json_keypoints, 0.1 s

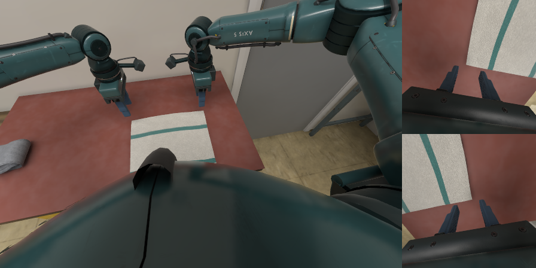R 512 -101 275, 0 0 -100, 100 -3 0, 45. L 519 150 278, 0 0 -100, -100 1 0, 45. Base. Camera 99 -15 672, 55 -12 -83, -21 -98 0
{"right": {"points": [512.4, -101.0, 395.5, 479.9, -99.8, 275.5, 544.7, -101.8, 275.5]}, "left": {"points": [518.6, 150.3, 397.6, 486.3, 150.8, 277.5, 551.4, 149.8, 277.6]}, "base": [0.0, 0.0, 0.000]}

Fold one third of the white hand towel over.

{"right": {"points": [511.9, -101.0, 395.6, 479.7, -99.8, 275.6, 544.5, -101.8, 275.6]}, "left": {"points": [518.1, 150.2, 397.4, 485.9, 150.8, 277.3, 551.1, 149.8, 277.5]}, "base": [0.0, 0.2, 0.000]}
